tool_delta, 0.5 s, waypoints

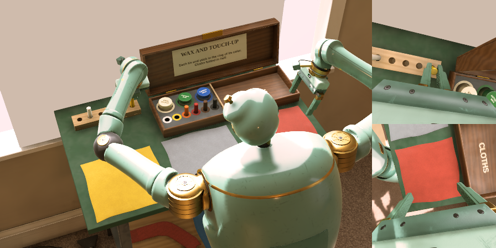R 375 1337 1407, -32 94 -11, -34 -1 94, 110. L -224 1396 1507, -15 91 39, 94 1 34, 14. Base. Camera 2272, -1 72 70, 100 2 0

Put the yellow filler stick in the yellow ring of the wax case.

L507505454500500500494 B500500500
